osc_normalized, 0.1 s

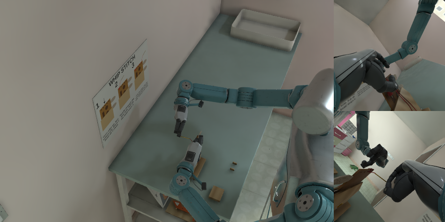R 568 -85 191, 2 62 -78, -12 78 62, 0, tips 18 39 106, 19 51 108, 6 43 68. L 467 -67 185, -11 -80 -59, -1 59 -81, 16, tips 17 -25 107, 18 -68 108, 6 -44 74. Base. Camera 351 828 1339, 19 -66 -72, -96 -27 0

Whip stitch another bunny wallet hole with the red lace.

[0.024, -0.025, 0.071, 0.018, -0.101, -0.016, 1.00, 0.000, 0.000, 0.000, 0.000, 0.000, 0.000, 0.000, 0.000, 0.000, -0.033, 0.017, 0.011, 0.086, -0.012, -0.053, 0.67, 0.000, 0.000, 0.000, 0.000, 0.000, 0.000, 0.000, 0.000, 0.000, 0.000, 0.000, 0.000]
